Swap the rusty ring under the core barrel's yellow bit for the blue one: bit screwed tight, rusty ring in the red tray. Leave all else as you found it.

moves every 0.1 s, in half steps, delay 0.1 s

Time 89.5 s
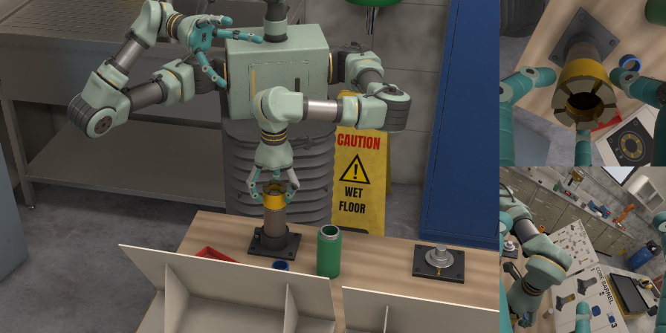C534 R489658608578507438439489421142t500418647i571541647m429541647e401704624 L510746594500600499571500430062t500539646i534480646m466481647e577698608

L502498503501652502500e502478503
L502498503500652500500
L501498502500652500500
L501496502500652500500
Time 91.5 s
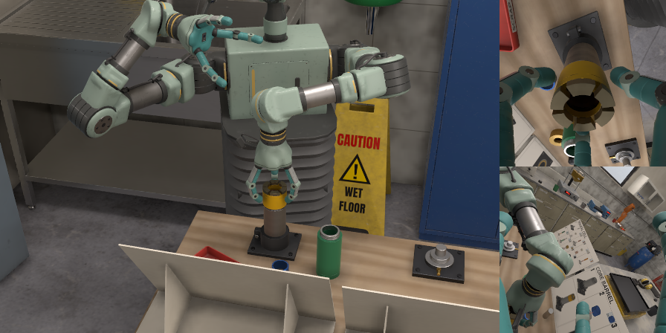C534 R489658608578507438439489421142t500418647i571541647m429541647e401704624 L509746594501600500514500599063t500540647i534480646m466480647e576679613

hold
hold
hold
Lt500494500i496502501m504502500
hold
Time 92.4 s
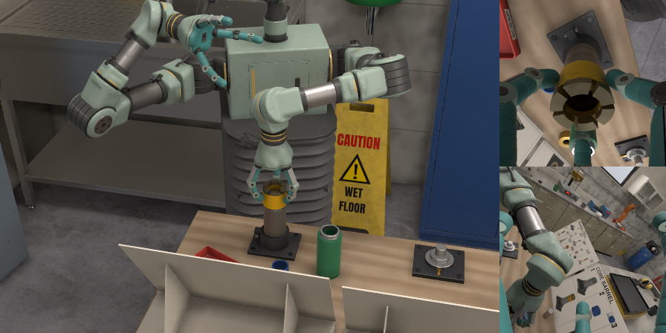C534 R489658608578507438439489421142t500418647i571541647m429541647e401704624 L510746594501600500517500598054t500534646i530483646m469481647e577679613

L501496502500372500500t500488496i484508494m517511494
L502496503498356501500t500489497i486506496m514511495
L502496503497350499500t500490497i487505496m513510495
L502496503499348498500t500491497i488505496m512510496e500522493
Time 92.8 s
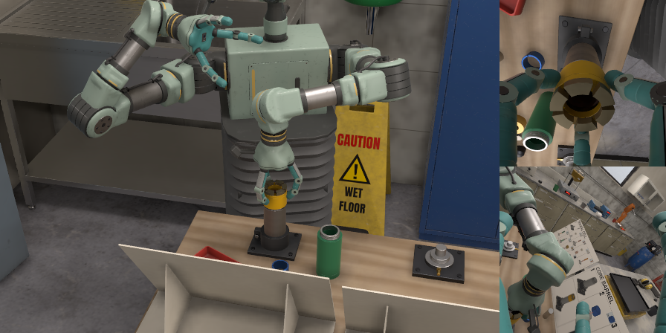C534 R489658608578507438439489421142t500418647i571541647m429541647e401704624 L509746594500600500453500588053t500533646i530483646m470481646e577681613

L502496503500346500500t500492497i489505496m511510496
L502496503500346500500
L503496505500348500500i487505496m512510496
L501494506500348500500t500488496i484507494m515512494
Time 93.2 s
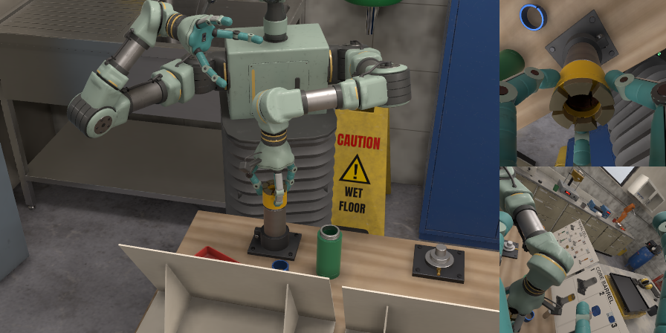C534 R489658608578507438439489421142t500418647i571541647m429541647e401704624 L510746593500600501403500524053t500534646i530483646m470481646e577684612

L501496506500348500500t500486496i481508494m517513493
L501496506500348500500t500485495i480508493m518514492
L501494506500348500500m517514493e500530493
L501494506500348500500i481508493
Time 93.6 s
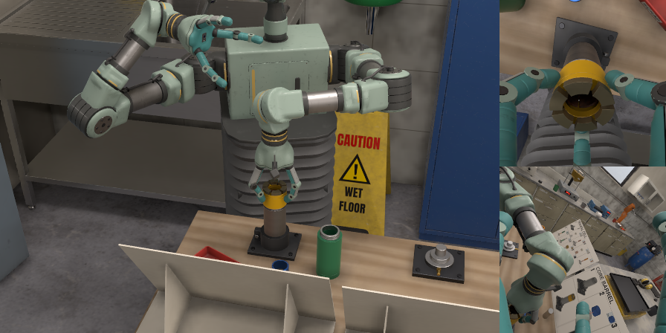C534 R489658608578507438439489421142t500418647i571541647m429541647e401704624 L510746593500600500417500445052t500534646i530483646m470482646e578687611

L500496507500346500500
L499494505500346500500
L499496505500346500500
L499494505500348500500t500486496i482507494m516513494
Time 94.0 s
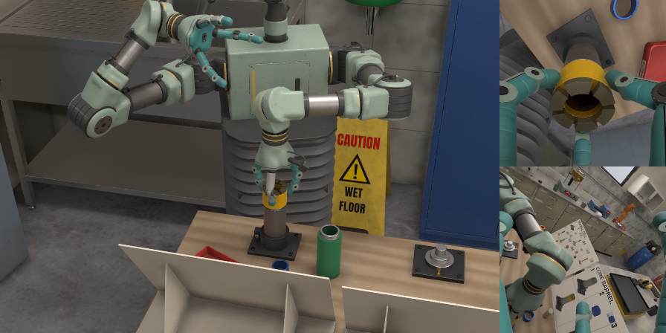C534 R489658608578507438439489421142t500418647i571541647m429541647e401704624 L510746593500600500486500401052t500534646i530484646m470482646e578691610

L499496505500348500500
L499496505500348500500e493538492
L498496504500348500500
L498496504500348500500t500486496i483506495m515512494
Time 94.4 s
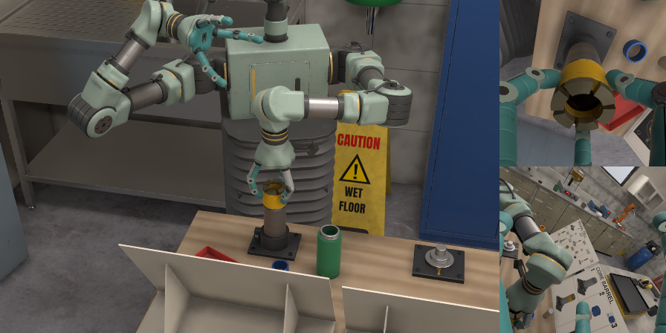C534 R489657608578507438439489421142t500418647i571541647m429541647e401704624 L510745594500600500564500423052t500534646i529484646m470483646e578695609

L498496504500348500500
L499496503498348501500t500487496i485505495m515511494
L499496503498348501500m514510494
L499496503498354501500t500488497i487504496m514510495
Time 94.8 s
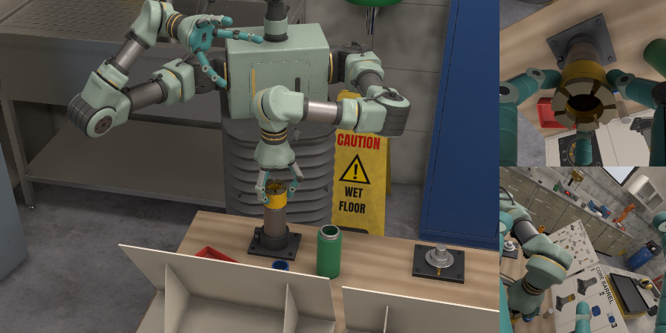C534 R489658608578507438439489421142t500418647i571541647m429541647e401704624 L510745594500600500600500496053t500535646i529484646m469483646e577701608

L499496503500394500500
L501496502500438500500
L501496502
hold
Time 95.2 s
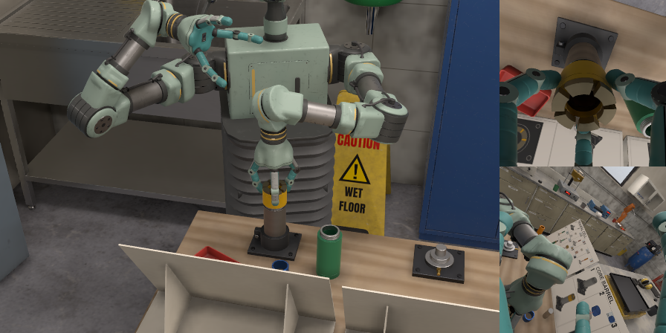C534 R489658608578507438439489421142t500418647i571541647m429541647e401704624 L510745594501600500587500549053t500535646i528483646m469483646e575705608

hold
Li489505496m514509495
Lt500494498i494502498m507505498
Lt500501500i499500500m500501500
L501496502500526500500t500502500i501499500m499499500
L501496502500570500500t500502500i502499500m498499500e505492501
L502498503500612500500t500503500i503498500m497498500
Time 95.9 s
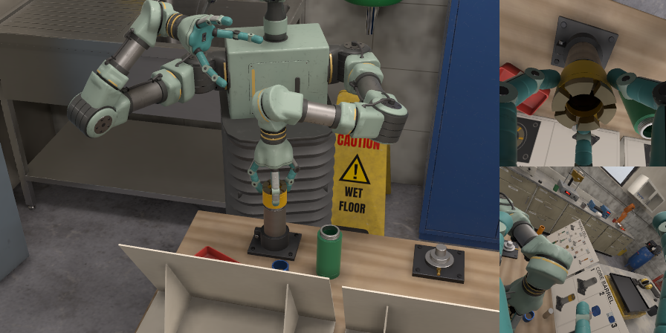C534 R489657608578507438439489421142t500418647i571541647m429541647e401704624 L509745594501600500587500549056t500537647i530483646m467483647e575705608

L502498503501638502500t500502500
L502498503501648502500i502499500m499499500
L504496502500652500500i502499500m500499500
L503496501500652500500
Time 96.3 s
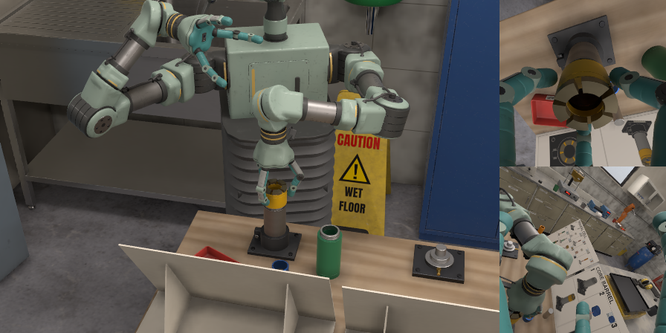C534 R489658608578507438439489421142t500418647i571541647m429541647e401704624 L509745594500600500599500485062t500539646i532481646m465481646e577701608

L503496501500652500500i502499500
L501498502500652500500t500501500e503474505
L502498503501652502500
L502498503501652502500m500499500
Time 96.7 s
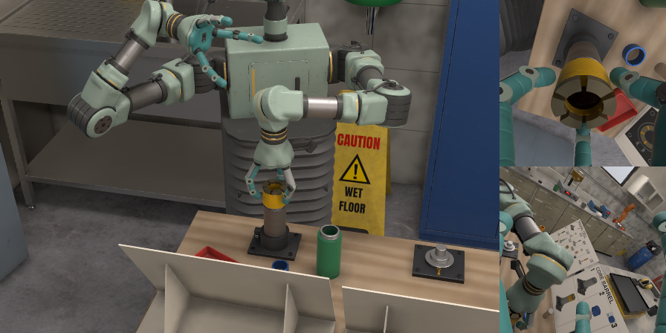C534 R489658608578507438439489421142t500418647i571541647m429541647e401704624 L510745594500600500555500417063t500539646i534480646m465481646e578695609

L502496503500652500500
L502496503500652500500
L502498503500652500500
L501498502500652500500
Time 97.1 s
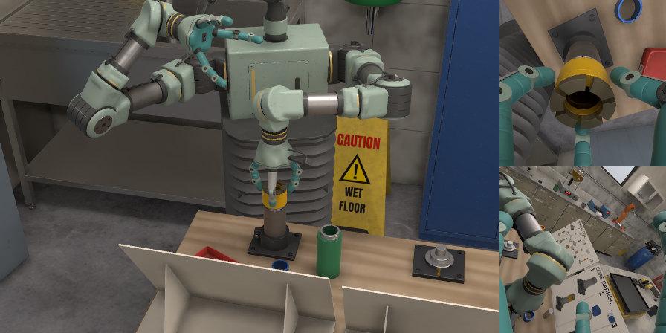C534 R489658608578507438439489421142t500418647i571541647m429541647e401704624 L510745594500600500475500403064t500540646i534480646m465480646e578690610

L501498502501652502500
L501496502501652502500e499482505
L502496503501652502500
L504496502498652501500
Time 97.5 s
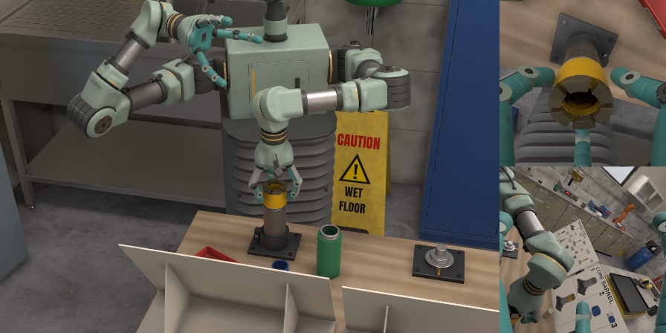C534 R489658608578507438439489421142t500418647i571541647m429541647e401704624 L509745594500600501411501454064t500540646i534480646m465480646e578686611

L502498503498652501500
L502498503500652500500
L501498502500654500500
L501498502500654500500
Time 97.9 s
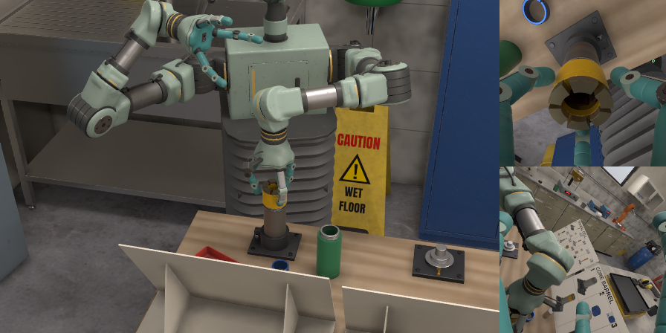C534 R489658608578507438439489421142t500418647i571541647m429541647e401704624 L510745594500600500406500535064t500540646i534480646m465480646e577683612

L503498501500652500500e497492502
L504496502500626500500
L502498503500582500500
hold
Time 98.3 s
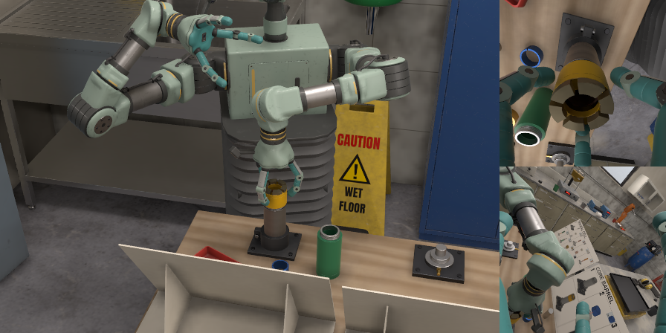C534 R489657608578507438439489421142t500418647i571541647m429541647e401704624 L509745594501600500461500592064t500540646i534480646m465480646e577680613

hold
L501498502500504500500
hold
hold
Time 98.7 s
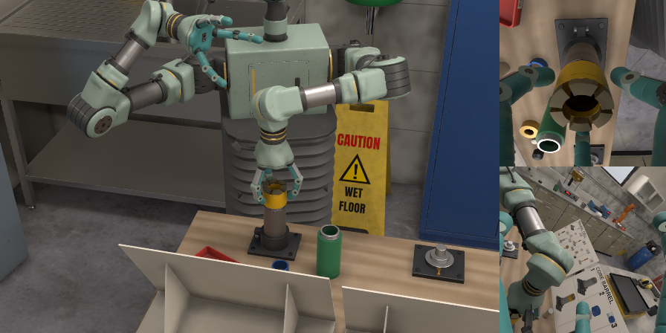C534 R489658608578507438439489421142t500418647i571541647m429541647e401704624 L509745594501600500478500598064t500540646i534480646m465480646e577680613

hold
Lt500496500i497502500m503502500
L502496503t500495500m504503500
Lt500495500i496502500
L502496503500492500500t500499500i500501500m501501500
L502496503500452500500t500494498i492505498m510506497
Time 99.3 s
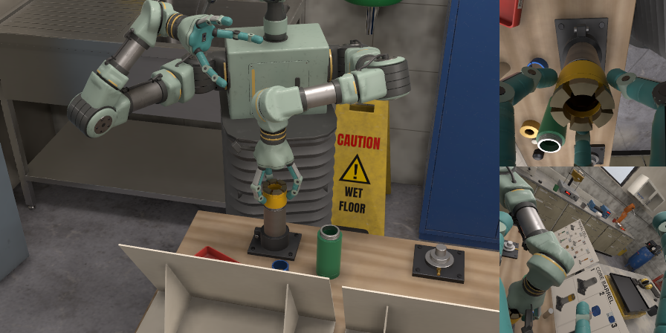C534 R489658608578507438439489421142t500418647i571541647m429541647e401704624 L509745594501600500478500598057t500535646i532482646m468481647e577680613

L502496503500408500500t500485495i481511493m521512492
L502498503500372500500t500478492i473515488m528517487
L502496503498356501500t500481493i475513489m526517488
L502496503498350501500t500484494i477512491m523516490
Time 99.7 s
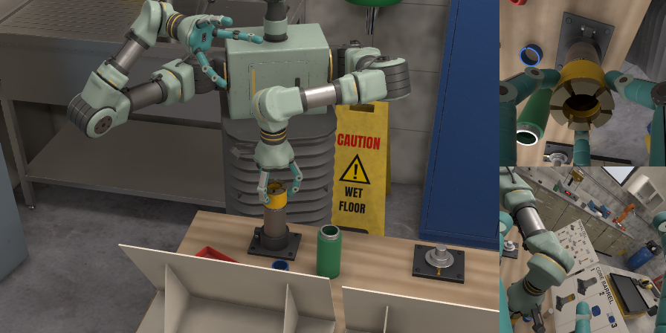C534 R489658608578507438439489421142t500418647i571541647m429541647e401704624 L510745594501600500443500582052t500533646i530484646m470481646e577681613

L502496503500348500500t500486495i480510492m520515491
L502496503500348500500t500487496i481509493m518514493e500524493
L502496503500346500500t500488496i482508494m517513493
L501496506500346500500i482507494m516513493
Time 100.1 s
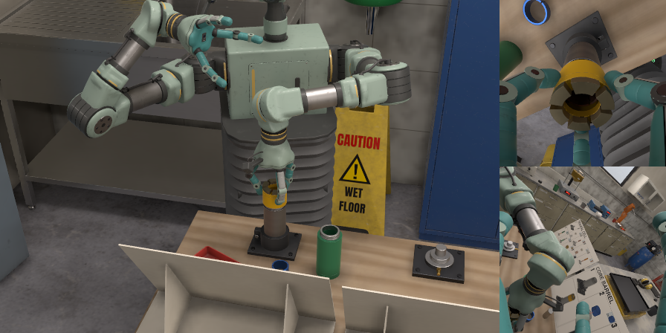C534 R489658608578507438439489421142t500418647i571541647m429541647e401704624 L510745593500600501401500514052t500533646i530484646m471481646e577683612

L501496506500346500500t500488496i483507494
L501496506500348500500m515512494
L501496506500348500500i482507494m516513494e498528492
L499496505500348500500
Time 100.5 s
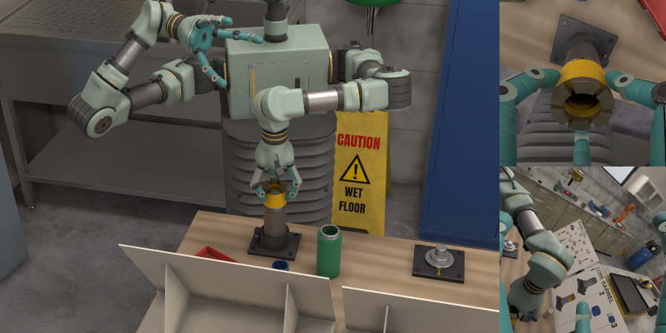C534 R489658608578507438439489421142t500418647i571541647m429541647e401704624 L510745593500600501423500436052t500534646i530484646m470482646e578687611

L499496505500348500500t500486496i481507493m517513493
L499496505500348500500
L499496505500348500500e496532493
L499496505500348500500
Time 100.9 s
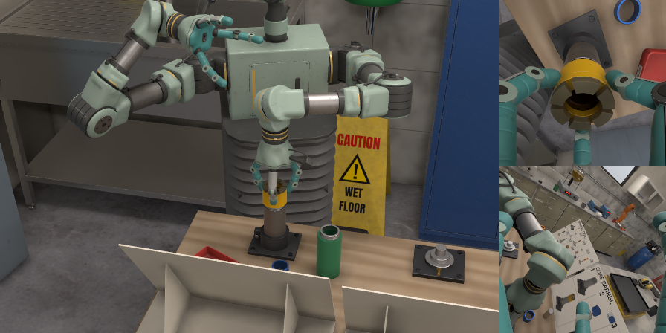C534 R489657608578507438439489421142t500418647i571541647m429541647e401704624 L510745593500600500496500400052t500534646i530484646m470482646e578691610

L499496505500348500500
L499496505500348500500
L498496504500346500500e491538494
L499496503500346500500
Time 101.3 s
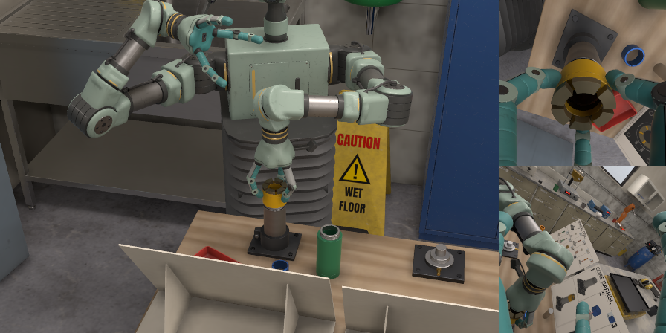C534 R489658608578507438439489421142t500418647i571541647m429541647e401704624 L510745594500600500572500430052t500534646i529484645m470483646e578696609

L499496503500346500500
L499496503500348500500i483506494m517512493
L499496503498356501500
L499496503498394501500
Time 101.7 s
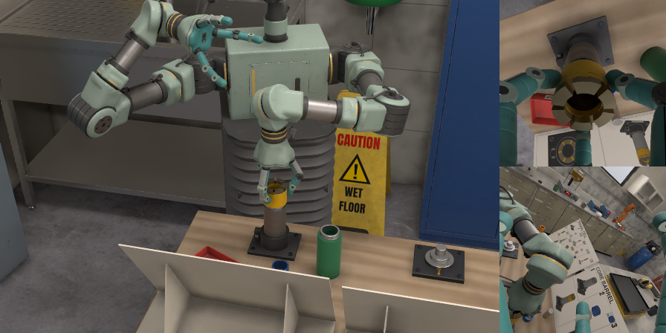C534 R489657608578507438439489421142t500418647i571541647m429541647e401704624 L510745594501600500600499507052t500534646i529484645m469483646e576701608

hold
hold
L501496502501492502500
hold
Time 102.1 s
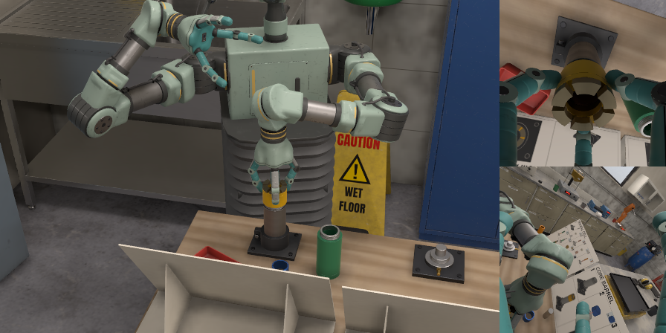C534 R489658608578507438439489421142t500418647i571541647m429541647e401704624 L510745594501600499586500550052t500534646i529484645m469483646e575704608

hold
Lt500493498i492504498m509506497
L502496503498508501500t500501500i499500500m500500501
L502496503498548501500t500501500i501499500m499499500
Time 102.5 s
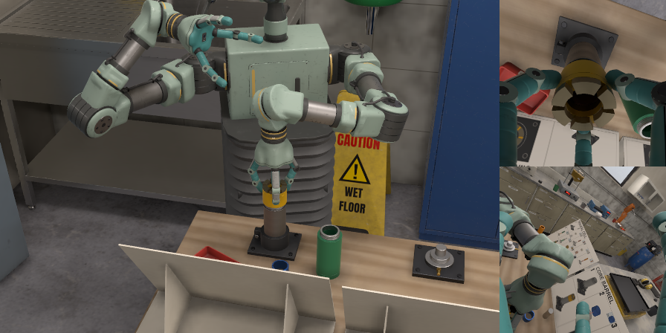C534 R489657608578507438439489421142t500418647i571541647m429541647e401704624 L510744594500600500586500551053t500534646i529484645m469483646e576704608

L502498503500592500500t500502500i502499500m498499500
L501498502500628500500t500502500i503499500m498498500e507476503
L503498501500644500500m499499500
L503498501500650500500t500501500
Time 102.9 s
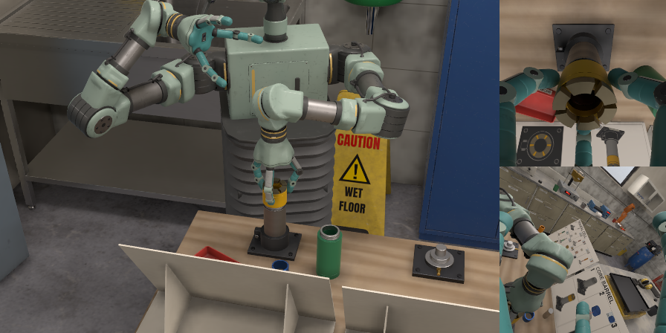C534 R489657608578507438439489421142t500418647i571541647m429541647e401704624 L509744594500600500599500516058t500538646i531483646m466482646e576701608

L503498501500652500500
L502498503500652500500t500501500i501499500
L502496503500652500500m500499500
L502496503500652500500i502499500e503474505
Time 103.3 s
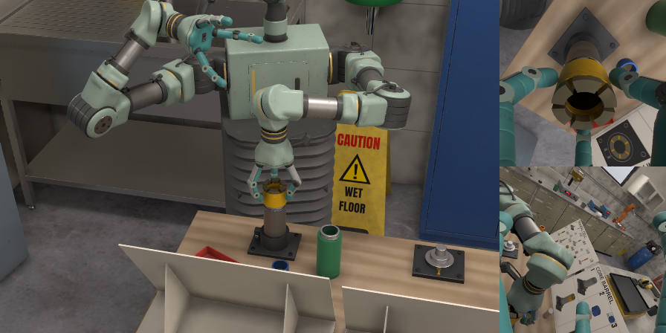C534 R489658608578507438439489421142t500418647i571541647m429541647e401704624 L510745594500600500578500438060t500539646i532482646m466482647e577696609

L502498503500652500500t500501500i502499501
L501498502501652502500
L501498502500652500500
L501496502500652500500
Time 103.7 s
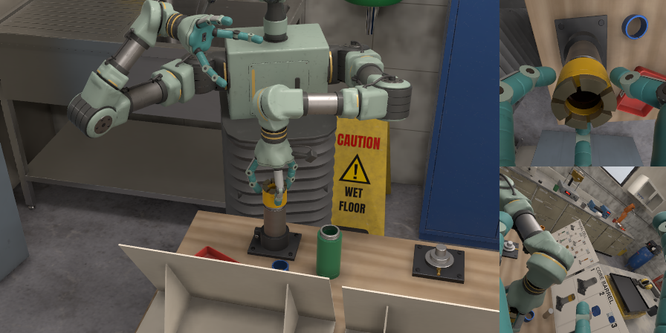C534 R489657608578507438439489421142t500418647i571541647m429541647e401704624 L510745594500600500506500400063t500540646i534481647m466481647e578691610

L502496503500652500500
L502498503500652500500
L502498503501652502500
L501498502501654502500m500499500e498486504
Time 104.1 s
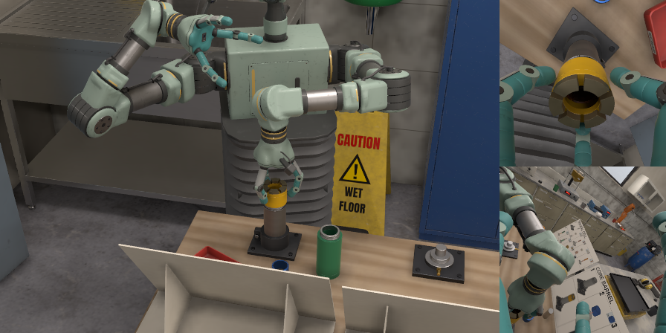C534 R489658608578507438439489421142t500418647i571541647m429541647e401704624 L510744594500600500430501428063t500540646i535480647m466481647e578686611

L503496501500654500500
L501496502500654500500
L502496503500652500500
L502498503500652500500
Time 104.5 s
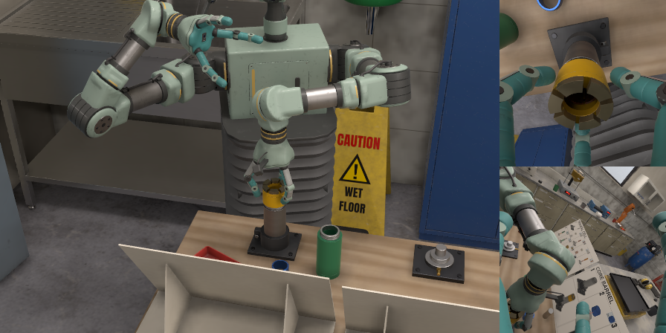C534 R489658608578507438439489421142t500418647i571541647m429541647e401704624 L510744594501600501400500504063t500540646i535480647m466480647e577683612

L502498503501652502500
L504498502500652500500
L502496503500644500500
L501498502500606500500
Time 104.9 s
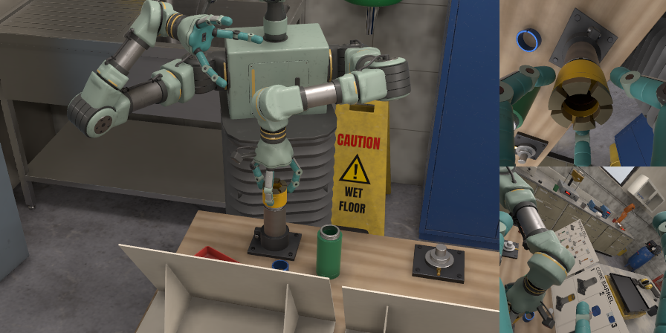C534 R489658608578507438439489421142t500418647i571541647m429541647e401704624 L509744594501600501436500577063t500540646i535480647m466480647e577680613

L501498502
hold
hold
L504496502500502500500
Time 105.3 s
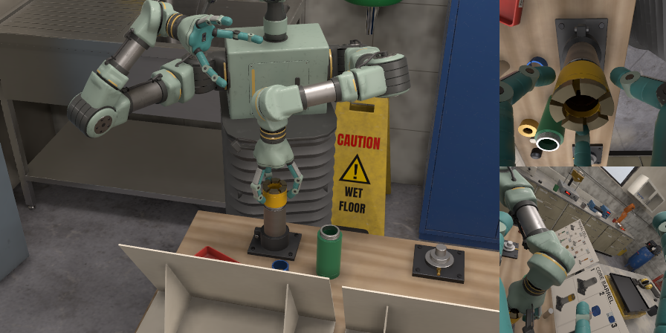C534 R489658608578507438439489421142t500418647i571541647m429541647e401704624 L509744594501600500477500597063t500540646i535480647m466480647e576679613

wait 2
L502498503
Lt500496500i495502500m504503500
hold
L501498502t500496500i495502500m504503500
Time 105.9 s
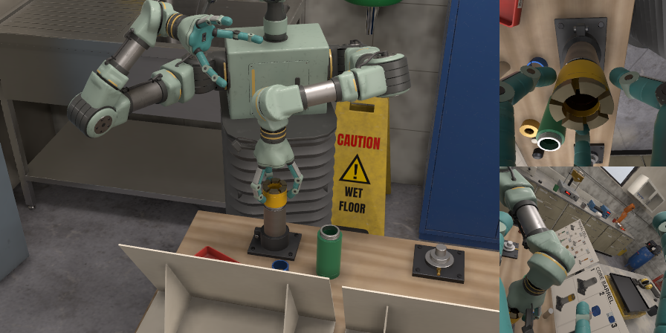C534 R489657608578507438439489421142t500418647i571541647m429541647e401704624 L510744594501600500478500597059t500538646i532481647m468481647e576678613

Lt500496500i499500500m499500500
L501498502498474501500t500494499i491505498m509505498e500512496
L502498503498430501500t500485495i478513491m522512491
L502498503498388501500t500475490i467519482m534520482
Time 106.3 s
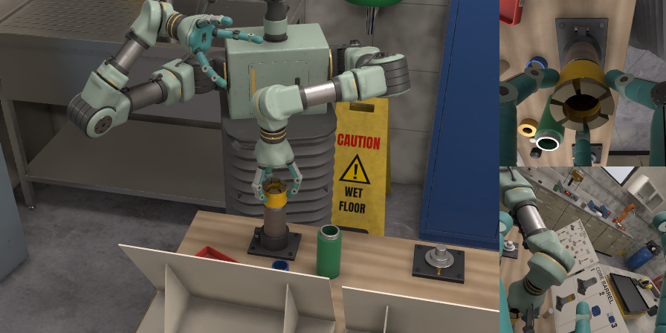C534 R489657608578507438439489421142t500418647i571541647m429541647e401704624 L510744594501600500472500596054t500534646i530483647m469482647e576679613

L502496503500362500500t500475490i467518482
L502496503500352500500t500478491i468516484m531518485
L502496503500348500500t500479492i470515485m529517486
L502496503500346500500t500480492i471514486m527517487
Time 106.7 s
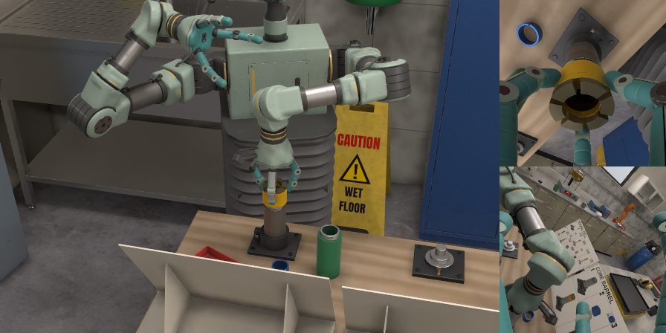C534 R489658608578507438439489421142t500418647i571541647m429541647e401704624 L510745594501600500415500553051t500532646i530484646m470482646e577681612

L502496503500346500500t500481493i471513487e502528492
L502496503500348500500m526516488
L501496506500348500500
L501496506500348500500t500482493i472513487
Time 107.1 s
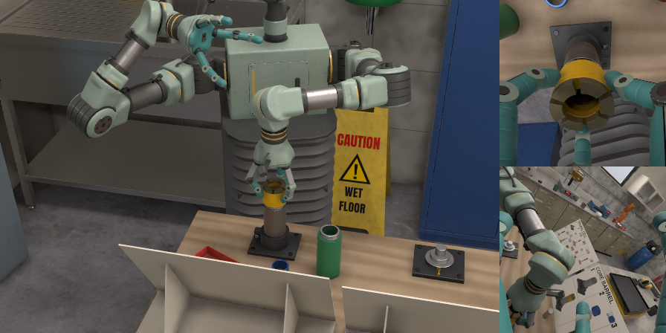C534 R489658608578507438439489421142t500418647i571541647m429541647e401704624 L510744593500600501404500473051t500533646i530484646m470483646e578684611

L501496506500346500500
L501496506500348500500
L500496507500348500500t500481493i471512487m526516488
L499496505500348500500t500480492i470512486m527516487
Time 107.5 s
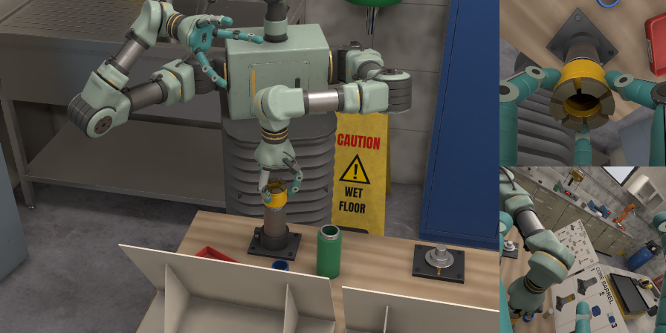C534 R489658608578507438439489421142t500418647i571541647m429541647e401704624 L510744593500600500456500410051t500533646i530484646m470483646e578688611

L499496505500348500500e498534492
L499496505500348500500
L499496505500348500500
L499496505500348500500
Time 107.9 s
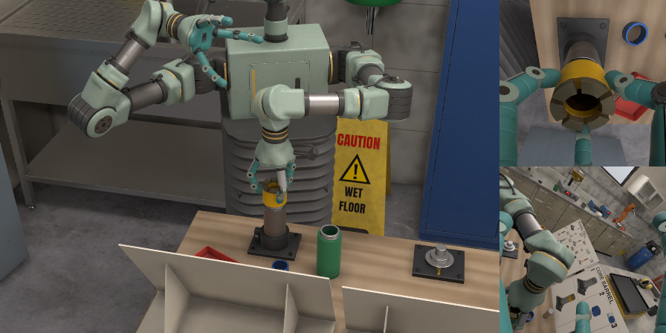C534 R489657608578507438439489421142t500418647i571541647m429541647e401704624 L510744593500600500537500407051t500533646i530484646m470484646e578692610

L499496505500346500500t500478492i469513485m528517486
L499496505500346500500
L498496504500348500500e487536494
L498496504500348500500
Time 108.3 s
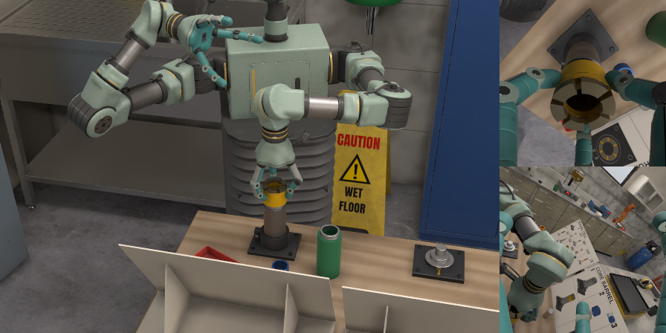C534 R489658608578507438439489421142t500418647i571541647m429541647e401704624 L510744594500600500594500466051t500533646i529484646m469484646e578697609

L499496503500348500500
L499494503498372501500m530515486
L499492503498416501500
L501490502500458500500
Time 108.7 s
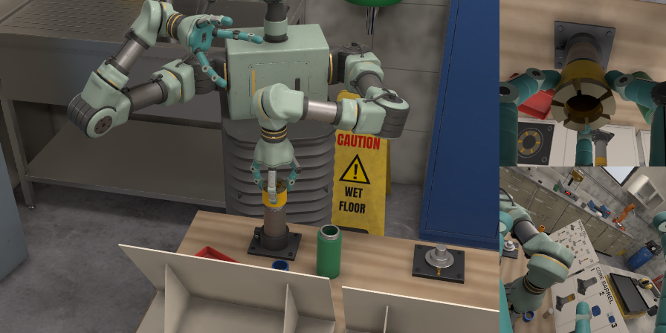C534 R489658608578507438439489421142t500418647i571541647m429541647e401704624 L510744594500600500591500542051t500533646i528484646m469485646e576702608

L501488502500484500500
L501488502
hold
L502492503t500479492i471514486m530515486
